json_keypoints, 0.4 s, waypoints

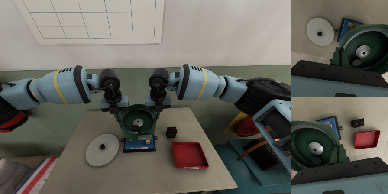R 451 -73 249, 1 -1 -100, 2 -100 1, 4. L 446 114 247, -1 -1 -100, 4 -100 1, 4. Base. Camera 119 -4 624, 80 -4 -60, -4 -100 0
{"right": {"points": [450.0, -71.6, 369.2, 450.3, -61.5, 249.0, 450.9, -85.2, 249.3]}, "left": {"points": [447.1, 114.5, 367.5, 446.6, 101.8, 247.6, 445.7, 125.4, 247.4]}, "base": [0.0, 0.0, 0.000]}

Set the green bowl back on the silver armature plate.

{"right": {"points": [474.6, -72.5, 371.5, 475.0, -63.3, 251.4, 475.5, -83.3, 251.5]}, "left": {"points": [471.4, 114.2, 368.5, 472.0, 104.6, 248.5, 471.4, 124.6, 248.5]}, "base": [-0.1, 0.1, 0.000]}
